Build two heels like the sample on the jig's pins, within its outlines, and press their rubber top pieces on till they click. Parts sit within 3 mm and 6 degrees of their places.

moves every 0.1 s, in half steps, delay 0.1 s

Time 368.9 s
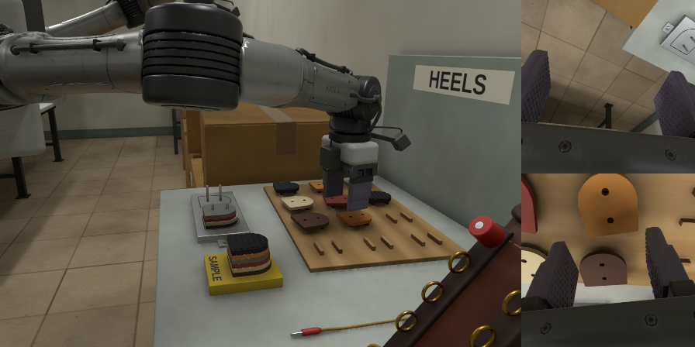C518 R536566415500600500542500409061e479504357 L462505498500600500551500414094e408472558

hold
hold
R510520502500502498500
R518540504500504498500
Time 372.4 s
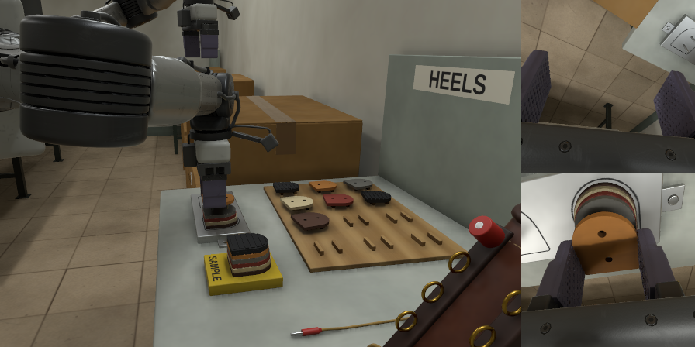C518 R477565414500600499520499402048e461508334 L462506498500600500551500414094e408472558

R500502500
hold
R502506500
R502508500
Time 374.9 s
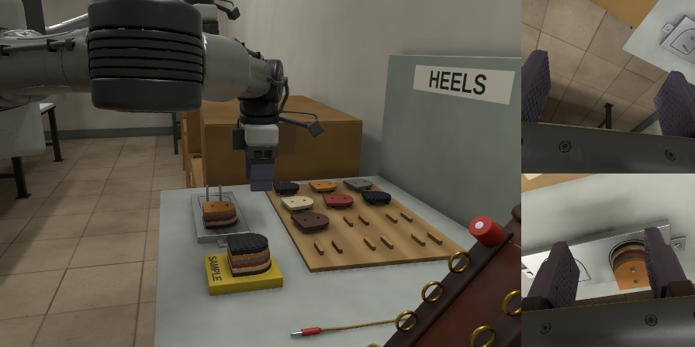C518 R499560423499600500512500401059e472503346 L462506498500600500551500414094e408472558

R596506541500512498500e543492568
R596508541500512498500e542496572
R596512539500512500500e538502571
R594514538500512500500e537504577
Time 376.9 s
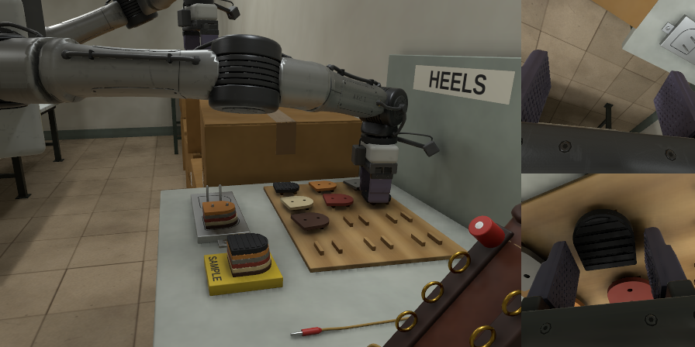C518 R556573442500600500500500400059e492511394 L462506498500600500551500414094e408472558

hold
R500500498
R500500500500500500460
R500500500500500500460
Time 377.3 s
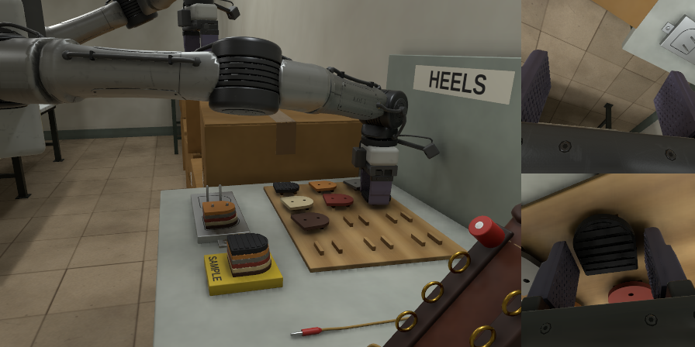C518 R556574442500600500500500400059e492511394 L462506498500600500551500414094e408472558

R500500500500500500460
hold
R500500500500500500460
R500500500500500500490
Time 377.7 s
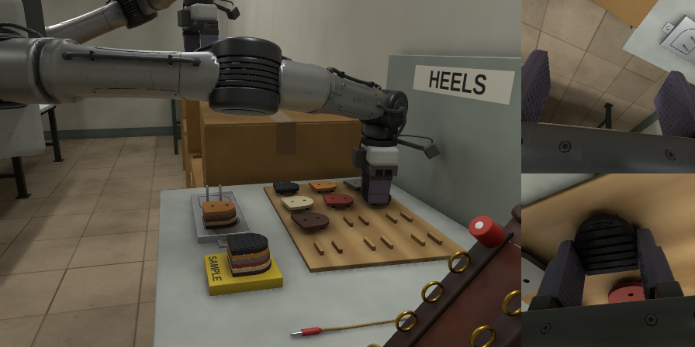C518 R556574442500600500500500400047e492511394 L462506498500600500551500414094e408472558

R496498499500500500490
R479478493500500500490e498478469
R456456485500498500490e490462441
R432450473500496500500e481460414
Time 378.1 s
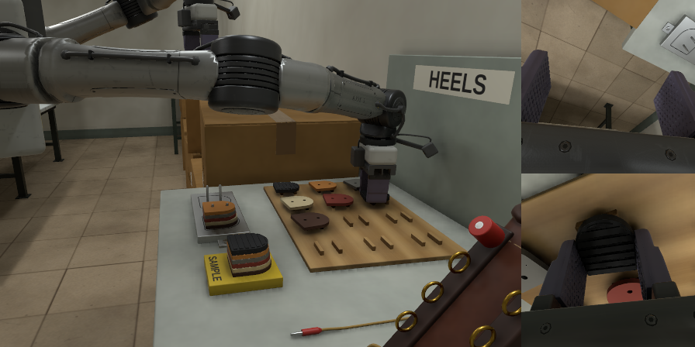C518 R554572442500600500500500400045e492509392 L462506498500600500551500414094e408472558

R411460465500494500500e474466402
R400468462500492502500
R395476463500492502500
R395482463500492502500
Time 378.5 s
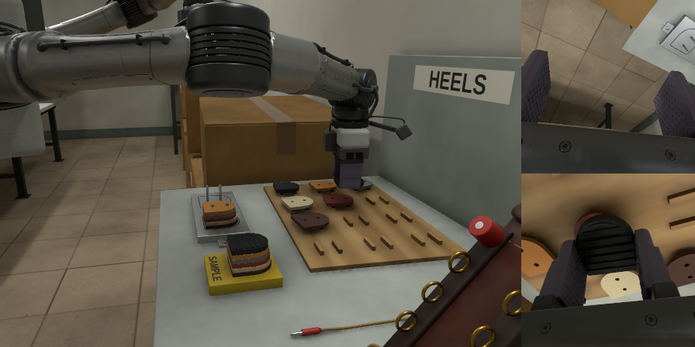C518 R537563435501600500505500400044e487502373 L462506498500600500551500414094e408472558

R396486462500492502500
R396492462500492502500
R394496461500492502500e456504429
R393500463500492500500e454502435
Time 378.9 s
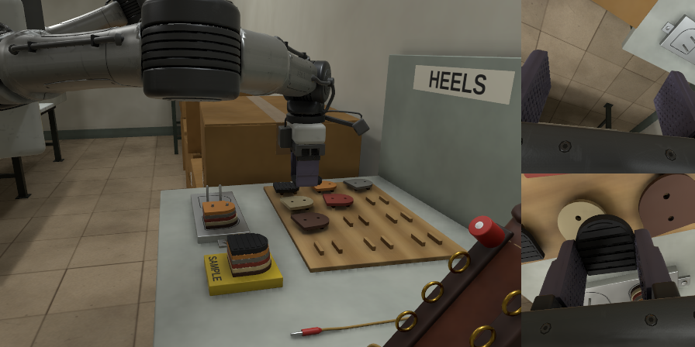C518 R515560427500600500510500401044e478502355 L462506498500600500551500414094e408472558

R395502463500492500500
R396508462500492502500
R398512462500492502500
R409518466500492502500
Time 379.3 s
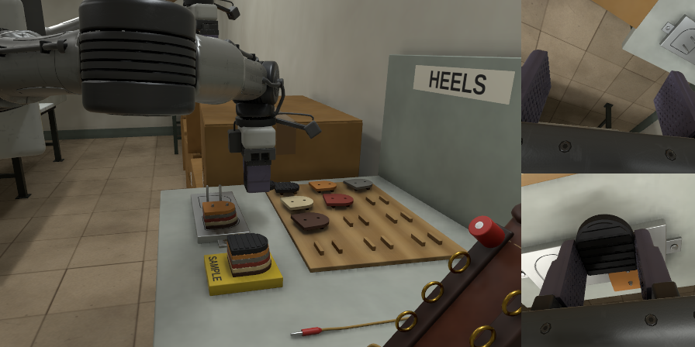C518 R493561419501600500516500401044e468504342 L462506498500600500551500414094e408472558

R426522474500494502500
R456516485
R485504495500498500500
hold
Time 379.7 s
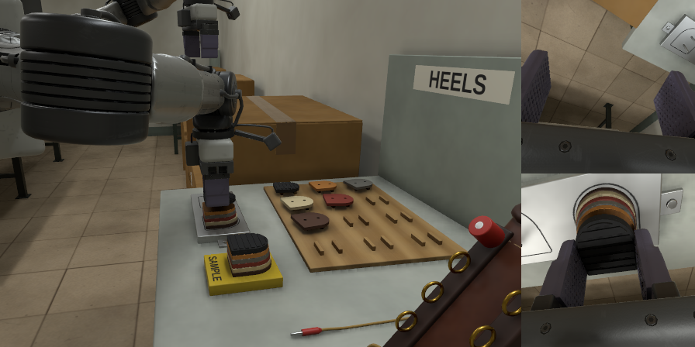C518 R477565413500600500521500402044e461508334 L462506498500600500551500414094e408472558

hold
R502504500
R502508500500502500500
R502510500
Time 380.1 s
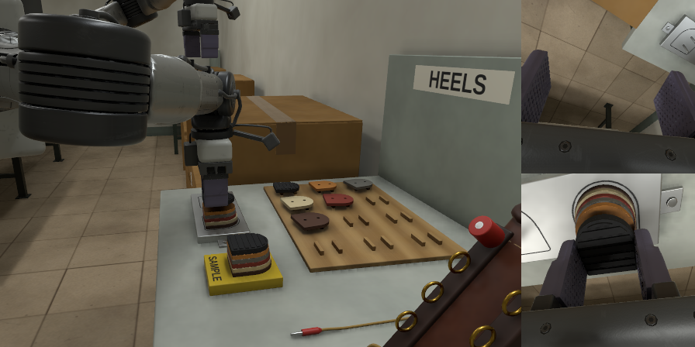C518 R477565413500600500521500402044e461508334 L462506498500600500551500414094e408472558

R500510500
R500512500
R500516500
R500520500
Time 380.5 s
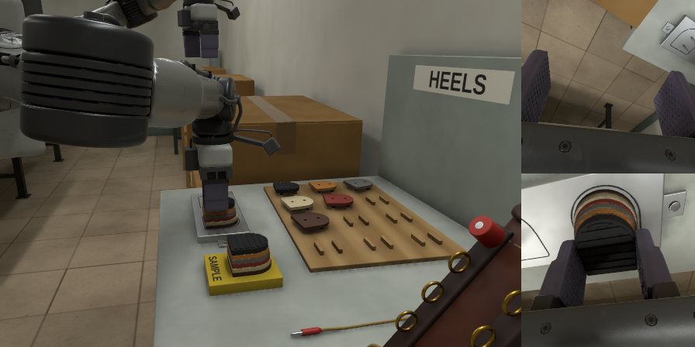C518 R478567414500600500520500402045e461508334 L462506498500600500551500414094e408472558

R500526500
R500528500
R500526500
hold
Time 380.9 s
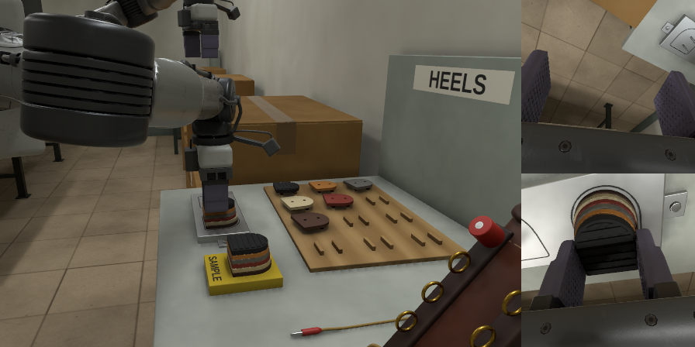C518 R477567414500600501520500402046e461508335 L462506498500600500551500414094e408472558

hold
R500516500
R500506500
R500502500
R500498500
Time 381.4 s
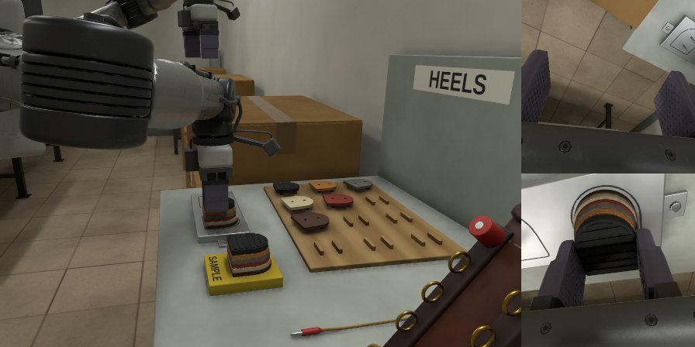C518 R477567414500600500520500402047e461508334 L462506498500600500551500414094e408472558

hold
hold
R500500500500500500500
hold
hold
hold
R500500500500500500522
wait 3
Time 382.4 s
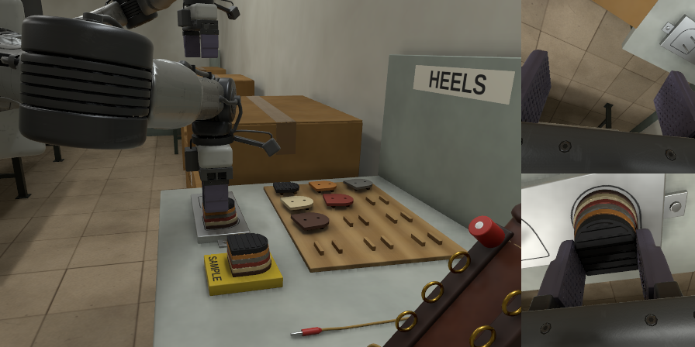C518 R477567414500600501520500402048e461508334 L462506498500600500551500414094e408472558

hold
hold
R506490499
R525466499
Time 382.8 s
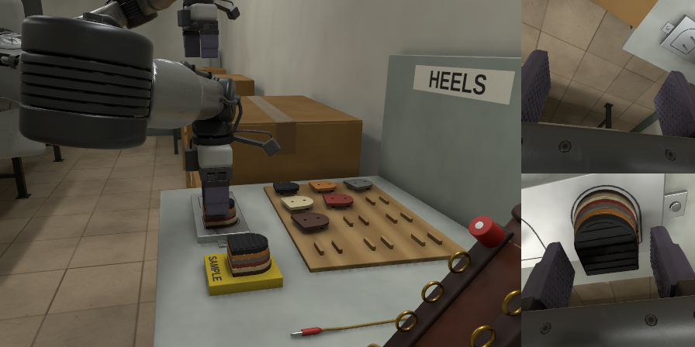C518 R477567414500600500520500402069e461508334 L462506498500600500551500414094e408472558

R552456497
R583470495498494500500
R604494493498490500500
R612514493500488500500
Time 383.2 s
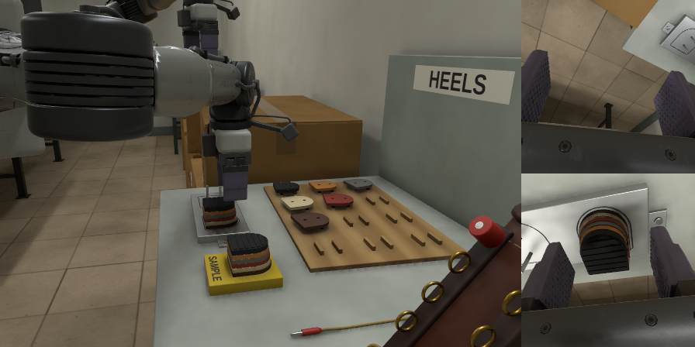C518 R488560413500600500522500402069e462507336 L462506498500600500551500414094e408472558

R606526494500490500500
R591532493500490500500
R568528496500490498500
R535516497
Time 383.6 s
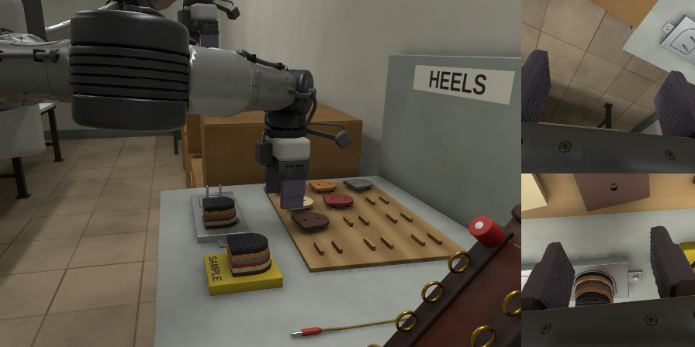C518 R510564411499600500529500404069e469507342 L462506498500600500551500414094e408472558

hold
hold
hold
R514522501500498500500e508496512
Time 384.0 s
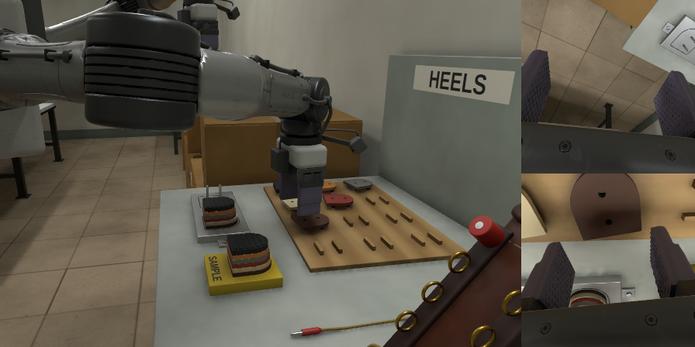C518 R514566411500600500532500405069e470507344 L462506498500600500551500414094e408472558

R526540503500496500500
R522538505
R510530502
hold
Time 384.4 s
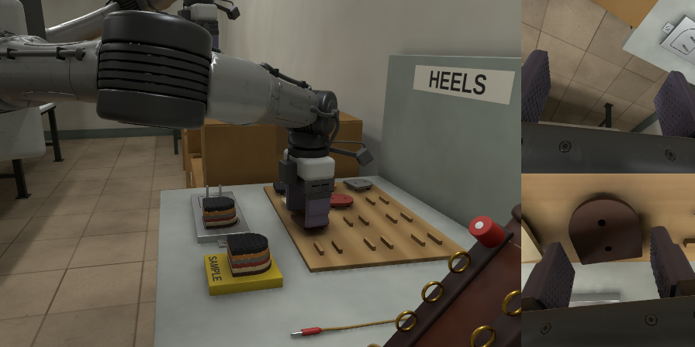C518 R518572412500600500534500406069e472507347 L462506498500600500551500414094e408473558

R500506500
hold
hold
R500500500500500500460
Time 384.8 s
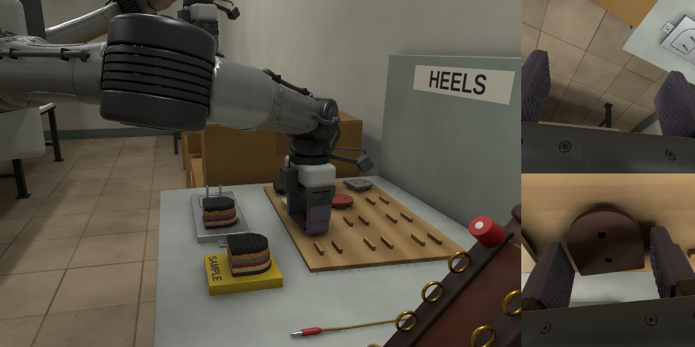C518 R518574412500600500534500406069e473508347 L462506498500600500551500414094e408473558

R500500498500500500460
R500500498500500500460
hold
hold
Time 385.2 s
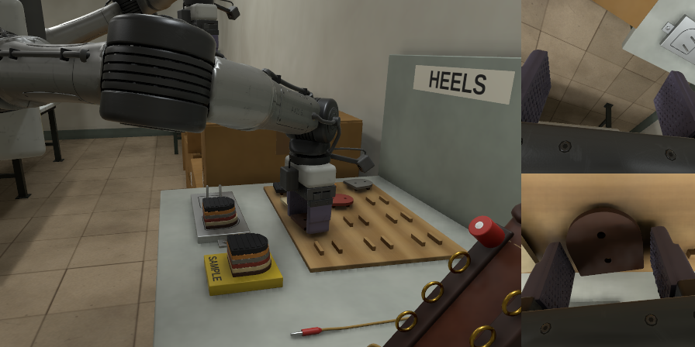C518 R518574412500600500534500406066e473508347 L462506498500600500551500414094e408473558

R500500500500500500460
R500500500500500500490
R500500500500500500490
R498496502500500500490
R486474509
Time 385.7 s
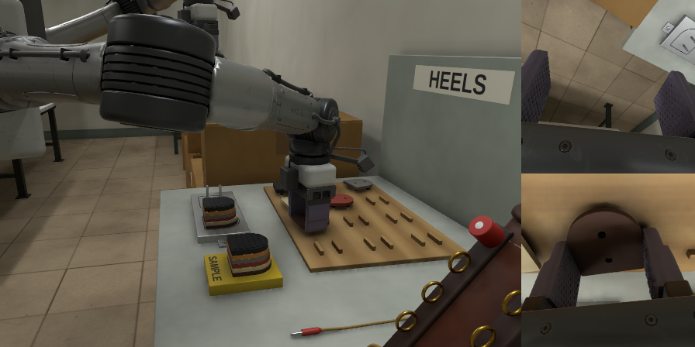C518 R518574412500600500534500406056e473508347 L462506498500600500551500414094e408473558

R470454518
R449448530500502500500
R430454542500506502500
R418466550500508502500
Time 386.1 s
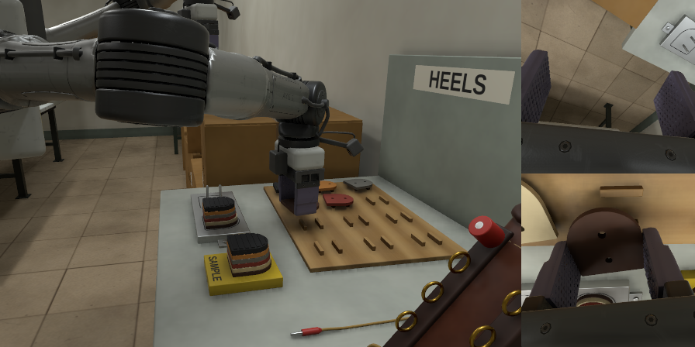C518 R512567415501600500533500406056e472506346 L462506498500600500551500414094e408473558

R413476551500506500500
R412486551500506500500e513488517
R411494553500508502500e519484525
R413504555500508502500
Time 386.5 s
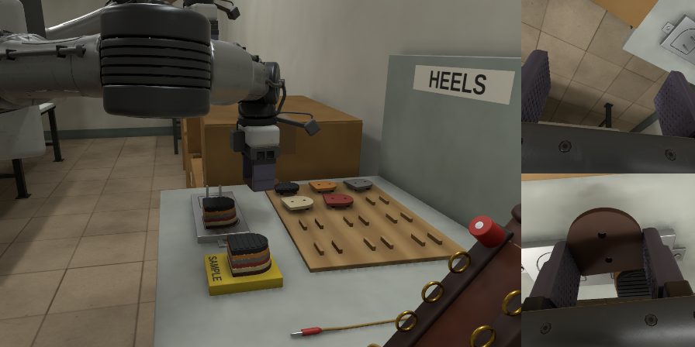C518 R494561426501600500528500404056e473504348 L462506498500600500551500414094e408472558

R415512552500506500500
R425520545502506500500
R440524534502506502500
R465516519
